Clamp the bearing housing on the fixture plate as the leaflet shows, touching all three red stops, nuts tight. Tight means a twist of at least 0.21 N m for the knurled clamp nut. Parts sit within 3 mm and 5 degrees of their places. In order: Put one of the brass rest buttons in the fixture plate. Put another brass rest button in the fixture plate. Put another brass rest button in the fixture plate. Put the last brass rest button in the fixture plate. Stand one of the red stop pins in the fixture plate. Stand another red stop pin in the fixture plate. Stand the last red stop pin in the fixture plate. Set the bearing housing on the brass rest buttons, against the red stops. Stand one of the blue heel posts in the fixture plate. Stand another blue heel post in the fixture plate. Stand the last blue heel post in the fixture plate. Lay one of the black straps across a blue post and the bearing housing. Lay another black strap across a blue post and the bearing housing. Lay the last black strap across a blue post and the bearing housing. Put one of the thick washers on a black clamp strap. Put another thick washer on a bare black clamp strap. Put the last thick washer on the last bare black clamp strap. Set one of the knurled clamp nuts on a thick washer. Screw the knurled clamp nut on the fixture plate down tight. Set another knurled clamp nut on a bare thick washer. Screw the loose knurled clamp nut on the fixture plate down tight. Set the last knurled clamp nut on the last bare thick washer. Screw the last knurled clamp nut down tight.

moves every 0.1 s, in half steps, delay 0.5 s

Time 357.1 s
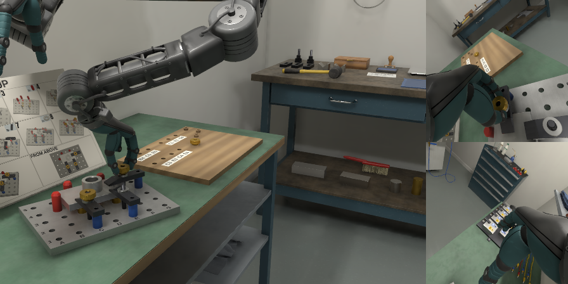C519 R429526417500600500478500403096t515488623i521606624m504606625r487607622e393518512 L448597490500600501430500429025t516473624i524433625m507434625r490459558e508517485

L502502500500384500500t500502500
L502502500500386500500t499501500m500498500r500500502
L502502500500386500500r500500504
L502502502500386500500r500500505
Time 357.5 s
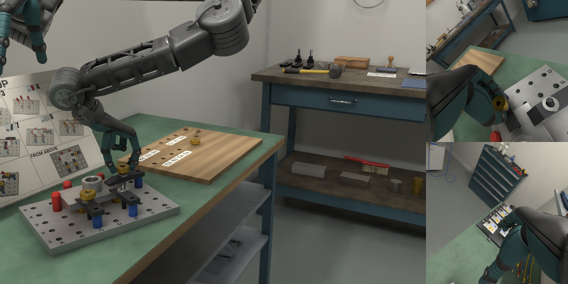C519 R429526417500600500478500402096t515488623i521606624m504606625r487607622e393518512 L448597490500600500425500434029t516474624i524430626m507431626r490459560e509517485

L502502502498384502500t499496501i500506500m500504501r500500505e611524533
L502502502498384502500r500500503
L502502502498394502500t499496500i500506500m500505500
L500500502500432502500t500496499m500502499
